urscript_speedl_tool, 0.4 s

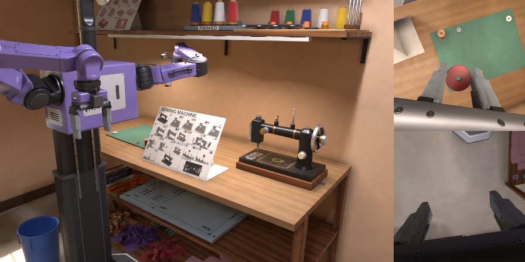R -316 290 962, 0 100 0, 65 0 76, 94. L -172 287 1924, -39 91 -14, -33 0 94, 40. Base. Camera 1445, 0 29 96, 100 -1 0

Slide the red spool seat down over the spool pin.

speedl(in_tool([0.000, 0.000, 0.000, 0.00, 0.00, 0.00]), a=5) # right
rq_move(0) # right
speedl(in_tool([0.000, 0.000, 0.000, 0.00, 0.00, 0.00]), a=5) # left
rq_move(172) # left
set_base([0.303, -0.003, -0.036])
